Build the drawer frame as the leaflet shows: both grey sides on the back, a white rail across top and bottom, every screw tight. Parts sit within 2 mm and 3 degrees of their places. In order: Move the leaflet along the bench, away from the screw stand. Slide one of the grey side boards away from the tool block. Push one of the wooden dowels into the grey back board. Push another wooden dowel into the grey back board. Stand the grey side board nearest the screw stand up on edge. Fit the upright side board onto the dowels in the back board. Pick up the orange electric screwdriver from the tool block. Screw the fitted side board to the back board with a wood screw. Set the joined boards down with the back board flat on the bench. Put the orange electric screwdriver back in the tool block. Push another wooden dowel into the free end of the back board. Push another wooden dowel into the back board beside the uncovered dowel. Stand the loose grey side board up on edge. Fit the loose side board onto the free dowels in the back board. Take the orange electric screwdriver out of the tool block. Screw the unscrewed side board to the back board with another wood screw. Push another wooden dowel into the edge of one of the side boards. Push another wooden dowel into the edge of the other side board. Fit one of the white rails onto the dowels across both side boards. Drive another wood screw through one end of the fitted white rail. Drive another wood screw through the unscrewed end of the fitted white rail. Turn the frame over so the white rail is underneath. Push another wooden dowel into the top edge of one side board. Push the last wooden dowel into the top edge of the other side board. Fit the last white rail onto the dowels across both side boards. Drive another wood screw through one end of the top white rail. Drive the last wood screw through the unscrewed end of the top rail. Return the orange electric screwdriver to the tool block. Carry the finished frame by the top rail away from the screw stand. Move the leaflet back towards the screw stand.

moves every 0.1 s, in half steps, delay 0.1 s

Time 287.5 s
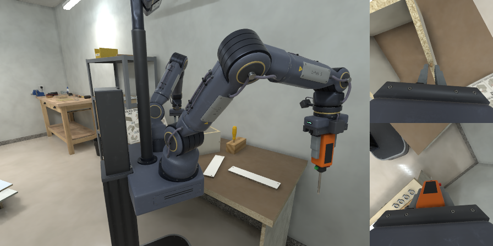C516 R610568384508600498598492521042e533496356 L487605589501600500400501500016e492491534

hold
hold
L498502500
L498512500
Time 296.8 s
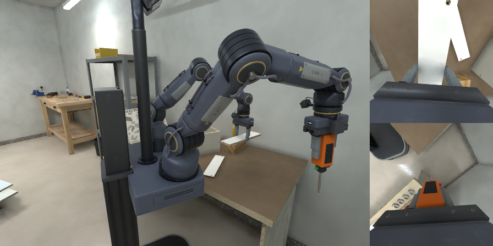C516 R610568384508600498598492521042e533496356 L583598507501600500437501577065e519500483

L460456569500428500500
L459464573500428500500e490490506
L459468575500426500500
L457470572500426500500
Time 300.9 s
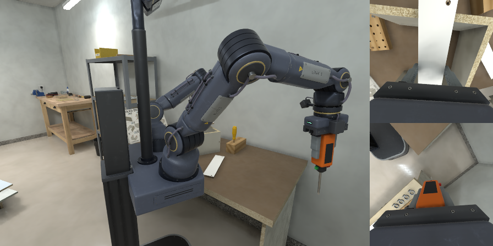C516 R610568384508600498598492521042e533496356 L521604596500600500538500407065e524513524

L486520507
L495514503
hold
hold
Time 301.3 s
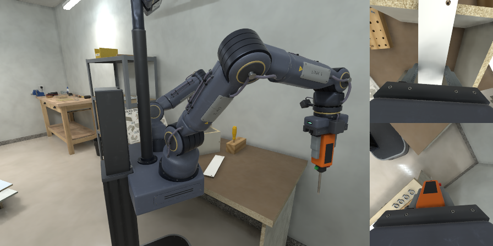C516 R610568384508600498598492521042e533496356 L519608597500600500538500407065e524515527

hold
L498504500
L498510498
L498516498
L498514500
L498510498
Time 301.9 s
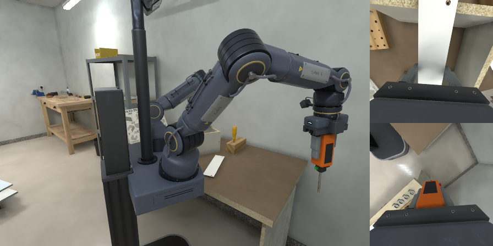C516 R610568384508600498598492521042e533496356 L519609597500600500537500407065e524516527

hold
L497508497
hold
L497510497
L497518497
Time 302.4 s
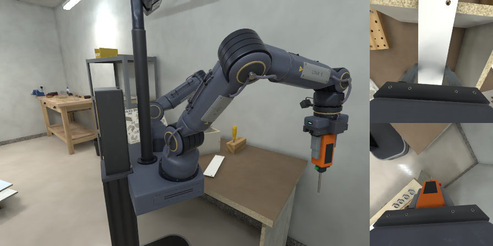C516 R610568384508600498598492521042e533496356 L519610597500600500538500407065e524516527

L497526497
L497526497
hold
hold
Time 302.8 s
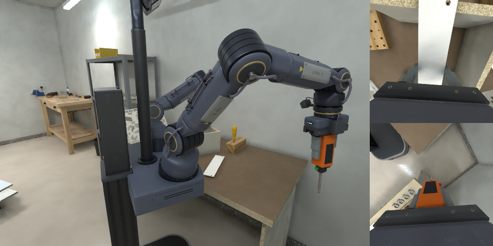C516 R610568383508600498598492521042e533496356 L519610597500600500538500407065e524516528

L498514498
L498504500500500500519
L498500500
hold
hold
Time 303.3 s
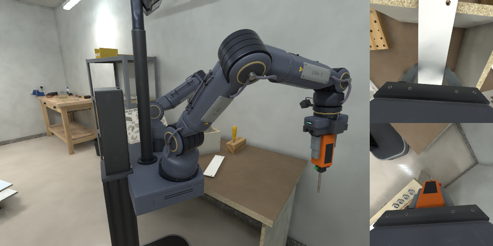C516 R610568384508600498598492521042e534496356 L519610597500600500538500407065e524516528

hold
hold
R496492499 L496496499
R496474499 L496476499
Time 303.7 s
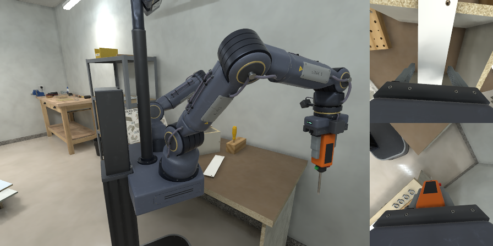C516 R610568384508600498598492521042e533496356 L519610597500600500538500407084e524516528

R498456500 L496452499500502498500e492480488
R498450502 L496430499500514498500e486468482
R498456502 L494420499502530498500
R498472502 L493420496506548499500
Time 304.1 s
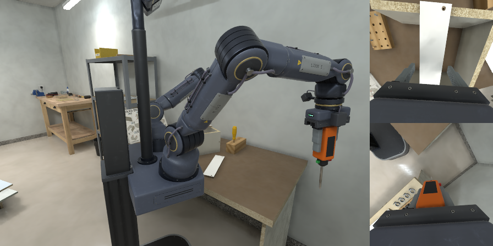C516 R610562384508600498598492521042e532494357 L518602597501600500534500406084e522512525

R496488499 L489428495509560498500
L489430493509566498500
L489432493508566500500
L489432493508566502500e458454478
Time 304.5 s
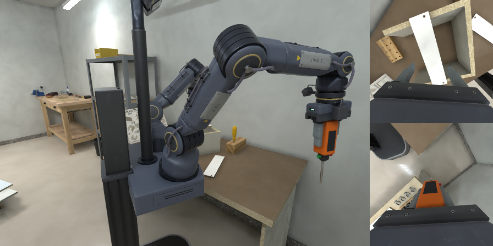C516 R610558384508600498598492521042e531493358 L517586596503600505494505400084e514499520

L489430495510566502500e456456478
L489436495510562502500e453460479
L491440496508558502500e453464483
L493454496506544501500
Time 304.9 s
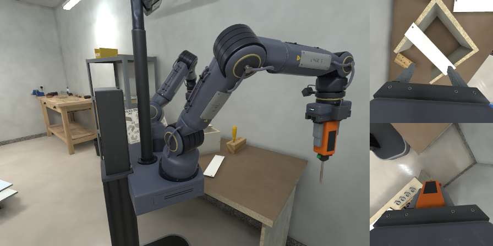C516 R610558384508600498598492521042e531493358 L515571595506599510449511415084e504489515

L495470497504528501500
L496486499502514500500
hold
hold
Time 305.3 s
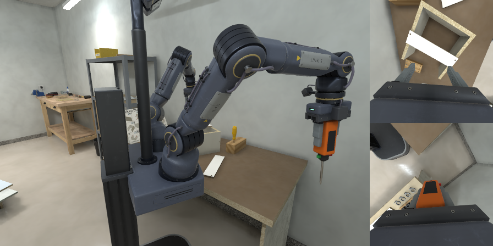C516 R610558384508600498598492521042e531493358 L515564594507599512430514430084e497485513

L498500500500500500500
hold
B499505506
B498513516
B497522528
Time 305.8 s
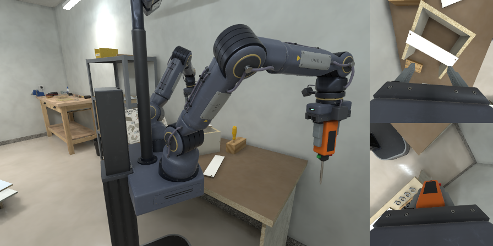C516 R610559384508600498597492521042e531493359 L514564594507599512430514430084e497485513

L492502506 B496531539
B494538549
B492545558
B491552566
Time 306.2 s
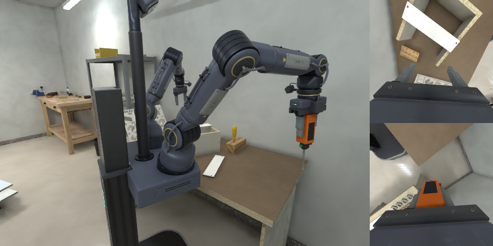C516 R608558411509600499595492532042e533493377 L490565609506599513438513422084e482485527

B490556571
B489560577
B489561579
B488562581
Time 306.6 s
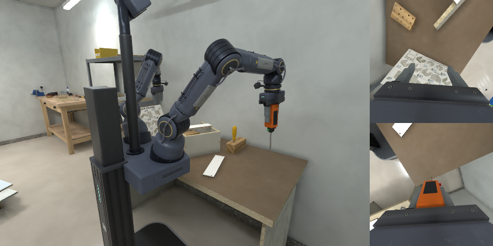C516 R597558460509600501586492551042e531493411 L440565629503599513456513411084e450485547

B488563581
B488561578
B490557573
B490553569
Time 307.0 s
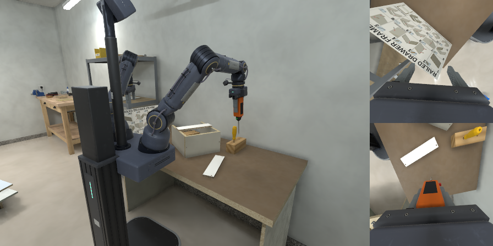C516 R573558511508600502572492569042e520493447 L381565639500599514477513404084e410485561

R499496499 B492546559
B494539550
B495531541
B497523530
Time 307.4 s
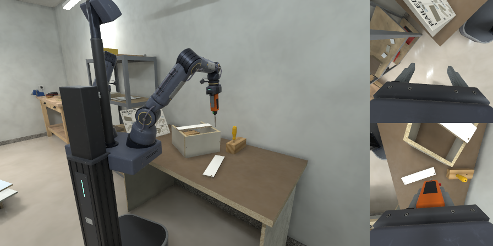C516 R546558546508600504558492581042e506493474 L334565637498599514496514401084e377485565

B498515519
B501506509
B509502508
B524502517
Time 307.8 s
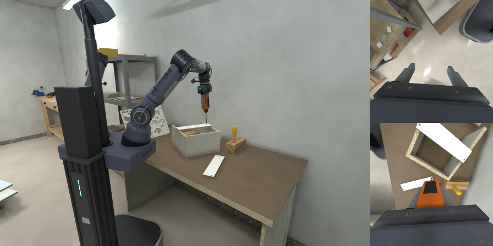C516 R536558557508600504553492585042e500493483 L318565634497599513502513401084e365485566

B539505529
B551507537
B557509542
B556508542
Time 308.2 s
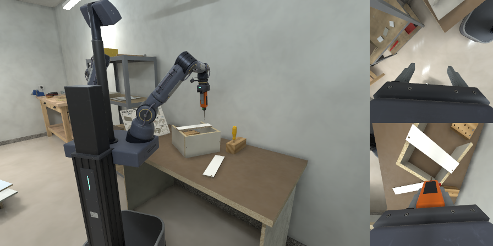C516 R534558581507600505546492588042e504493505 L312564642495599513509514401084e363485577

B548507537
B539505530
B524503518
hold
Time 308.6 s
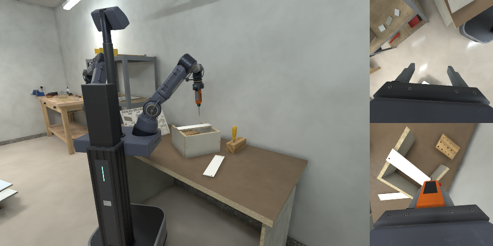C516 R527558617506600506537492593042e505493537 L300565654494599512520513403084e358485594

hold
hold
hold
hold
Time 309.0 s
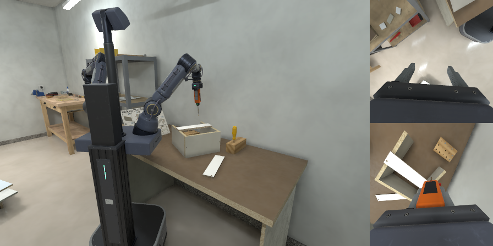C516 R527558619506600506536492593042e505493540 L298564653494599513521514403084e357485595

hold
hold
hold
hold
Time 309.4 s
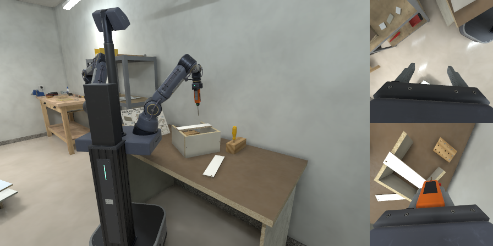C516 R527558620506600506536492593042e505493541 L298564655494599512521513403084e357485596

hold
R501500525498486501500
R504504556497470499500
R508518591496454500500
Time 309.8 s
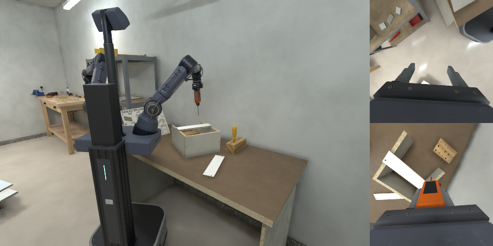C516 R527559624506600506529493595042e507495542 L298564654494599513521514403084e357485596

R510532607494442500500e552584611
R509556610494434500500e539594618
R508574602496434501500
R507592583496434501500
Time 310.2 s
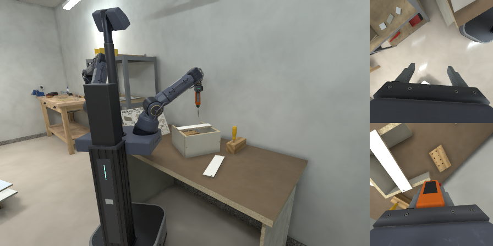C516 R529568646503600503487498599042e517511564 L299565655494599513521514403084e357485596

R506602568496434501500
R505612554496434501500e505586566
R503608537499440503500
R502586523499452503500
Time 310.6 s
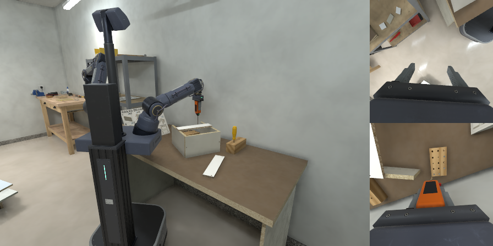C516 R530591660501600500443500582042e518529581 L298564655494599513521514403084e357485596

R501558515498466501500
R500526506500482500500
hold
hold
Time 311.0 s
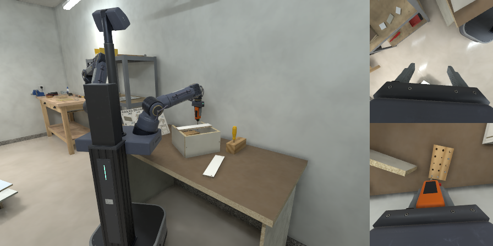C516 R531602663500600499427500569042e518538587 L298565655494599513521514403084e357485596

hold
hold
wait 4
R496504500
R494512500
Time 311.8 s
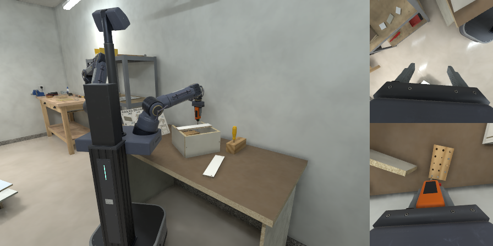C516 R531602663500600499427500569042e518538586 L298564655494599513521514403084e357485596

R494516500
R497512499
R497512497
R497510497
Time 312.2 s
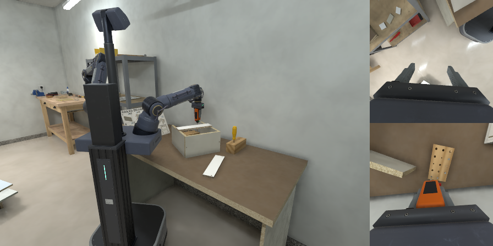C516 R530606664500600499427500569042e518539587 L298564655494599513521514403084e357485596

R499510496
hold
R499508498
R499504498
